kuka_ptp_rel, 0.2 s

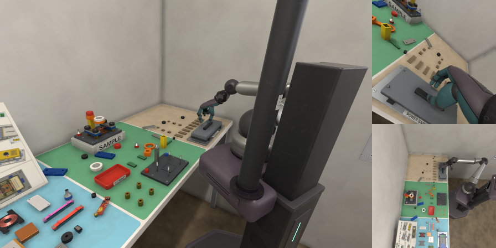R joints 89 78 91 117 -73 48 -8, 462 -107 79, 0 1 -100, 84 55 1, 25, tips 15 27 124, 24 66 125, 6 67 125, -10 40 63, -21 39 59. Torso joints 624. Base. Camera -301 518 487, 77 -50 -41, -52 -85 6

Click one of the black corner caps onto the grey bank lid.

PTP_REL {A1 -4.76, A2 -0.96, A3 0.20, A4 1.18, A5 -0.13, A6 -0.71, A7 1.77}
GRIP(25.2)
SET_ring({ring_x 0.0, ring_y -0.1, ring_z 1.3})
